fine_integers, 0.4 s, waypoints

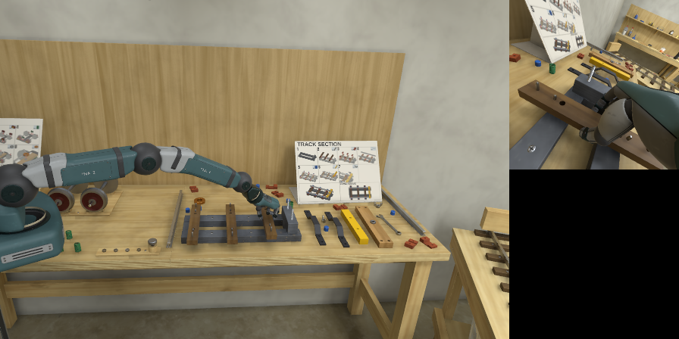R 867 -59 66, 17 29 -94, 86 -51 0, 20, tips 15 22 124, 15 70 125, 7 45 63. Base. Camera 57 -1064 781, 55 75 -37, 82 -58 4
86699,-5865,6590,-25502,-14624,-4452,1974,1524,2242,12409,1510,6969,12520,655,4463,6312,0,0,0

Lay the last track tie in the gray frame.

86726,-5892,6211,-25508,-14636,-4462,482,1622,3844,12018,1727,5391,12083,655,4466,6304,-1,0,1
